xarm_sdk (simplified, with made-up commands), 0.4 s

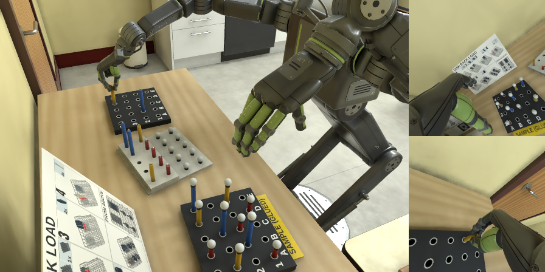R 658 -374 96, -1 0 -100, 87 -49 0, 4, tips 15 37 125, 24 53 125, 6 58 125, -10 41 61, -21 41 55. L 477 369 360, 0 0 -100, -100 0 0, 96, tips 15 12 123, 21 -106 124, 4 -106 125, -13 -107 122, -28 -104 102. Base. Camera 736 717 678, -30 -73 -61, -93 38 0
right.set_servo_cartesian([657.7, -374.4, 96.1, -179.8, 0.2, 60.5])
right.set_gripper_position(33)
right.move_thumb(14.8, 36.9, 124.7)
right.move_index(24.1, 53.5, 125.4)
right.move_middle(5.8, 57.7, 125.0)
right.move_ring(-10.2, 41.5, 60.7)
right.move_little(-21.5, 40.5, 55.2)
left.set_servo_cartesian([477.4, 369.3, 359.5, 179.9, 0.0, -90.0])
left.set_gripper_position(850)
left.move_thumb(15.0, 12.0, 123.1)
left.move_index(21.1, -105.7, 124.2)
left.move_middle(4.0, -106.2, 125.3)
left.move_ring(-12.6, -106.9, 121.5)
left.move_little(-28.2, -104.4, 102.2)
base.move(0.0, 0.0, 0.0)

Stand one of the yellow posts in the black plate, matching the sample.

right.set_servo_cartesian([658.9, -375.6, 91.6, -179.8, 0.2, 60.5])
right.set_gripper_position(0)
right.move_thumb(15.0, 41.3, 123.6)
right.move_index(23.7, 51.4, 125.5)
right.move_middle(6.2, 55.3, 124.3)
right.move_ring(-10.3, 41.7, 60.4)
right.move_little(-21.1, 40.5, 55.2)
left.set_servo_cartesian([477.5, 369.3, 359.5, 179.8, 0.1, -90.0])
base.move(-0.1, 0.0, 0.0)
